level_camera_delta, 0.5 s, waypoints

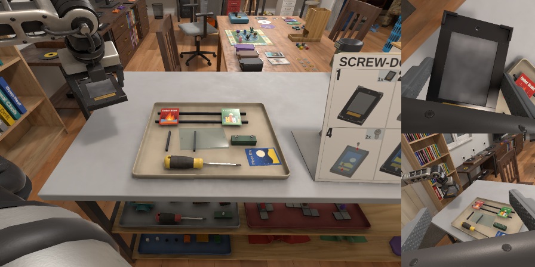R 278 -8 133, -66 15 74, 75 5 66, 110. L -265 268 470, -23 90 37, 85 1 52, 94. Base. Head 34 43. Camera 432, 0 68 73, 100 0 0

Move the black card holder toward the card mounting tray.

R500500500 L489556498500421500490 B500500500 E500500
